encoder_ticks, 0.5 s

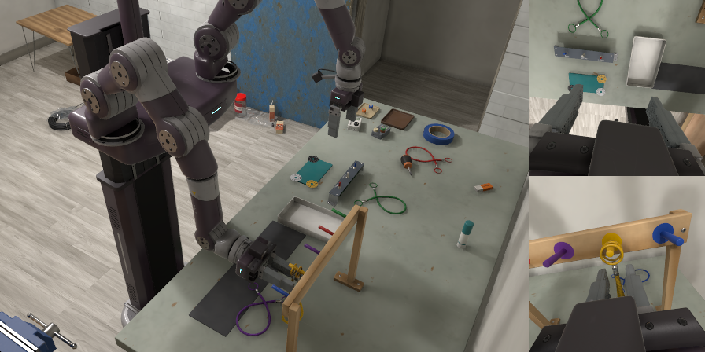R joints 1 49 74 50 -6 -78 0, 579 -179 220, 99 7 -11, 7 -100 1, 26. L joints 19 31 9 110 0 29 -19, 417 312 316, 0 0 -100, 0 -100 0, 94. Torso joints 902. Camera 947 -806 1103, -45 63 -63, 81 59 1
2063,2610,2895,2621,1985,1160,2048,26,2265,2405,2153,3300,2048,2382,1831,94,902

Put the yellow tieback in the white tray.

2061,2627,2874,2605,1986,1182,2050,0,2265,2405,2153,3300,2048,2382,1831,94,902
